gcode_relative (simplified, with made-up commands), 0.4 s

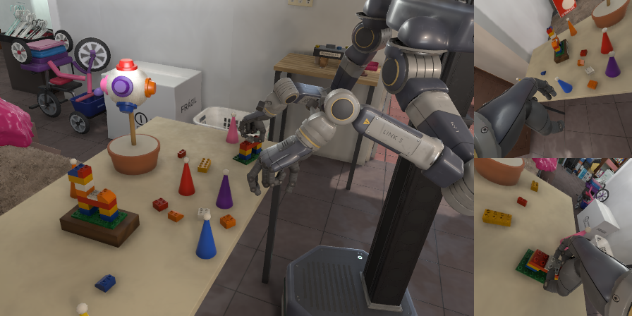R 447 -113 811, 0 10 -100, 83 -55 -5, 15, tips 17 25 106, 18 66 106, 6 45 64, -10 43 57, -21 42 52. L 372 391 952, 0 0 -100, -98 -17 0, 56, tips 15 -11 124, 24 -82 125, 7 -82 126, -10 -40 66, -22 -39 60. Base. Camera 407 1106 1422, 6 -87 -49, -99 -10 5

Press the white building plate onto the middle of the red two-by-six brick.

T1 G91 G1 X-0.8 Y0.1 Z-6.1 A0.0 B0.0 C0.0 S0.0
T1 M100 (thumb) 1.1 1.2 -0.7
T1 M100 (index) -0.2 0.6 1.2
T1 M100 (middle) 0.0 0.0 -1.3
T1 M100 (ring) 1.1 -0.1 -0.4
T1 M100 (little) -0.5 0.0 -1.2
T2 G91 G1 X-0.8 Y0.1 Z0.3 A0.0 B0.0 C0.0 S55.9
